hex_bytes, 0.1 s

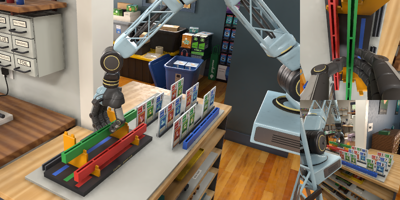R -133 602 1093, -5 100 1, -85 -5 52, 14, tips 0 -19 174, 30 17 178, 0 18 178, -30 18 177. Base. Camera 743, 2 40 92, 100 -5 0

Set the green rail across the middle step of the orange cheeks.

7FF7F5822800800800FFC800800800800800800800800800800800800800800800
